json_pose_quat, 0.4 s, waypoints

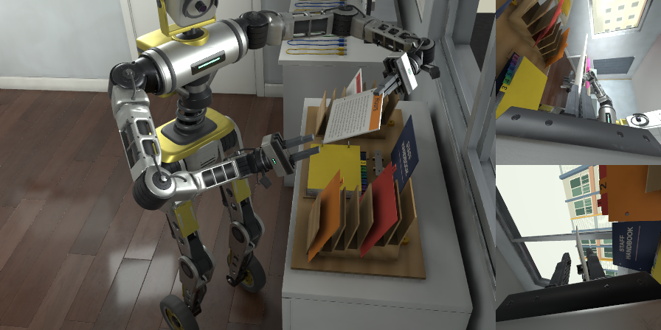R 433 67 1072, 70 59 40, 34 22 -91, 30. L 471 292 1141, 2 -97 -23, -34 -22 91, 3. Base. Camera 1175 -778 1894, -60 51 -62, 67 74 -5
{"right": {"position": [0.433, 0.067, 1.072], "rotation": [0.751, -0.500, 0.220, -0.371], "gripper": 0.030}, "left": {"position": [0.471, 0.292, 1.141], "rotation": [0.609, 0.774, -0.128, 0.117], "gripper": 0.003}, "base": [0.000, 0.000, 0.000]}

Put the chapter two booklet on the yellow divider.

{"right": {"position": [0.465, 0.095, 1.090]}, "left": {"rotation": [0.610, 0.773, -0.129, 0.118], "gripper": 0.000}}
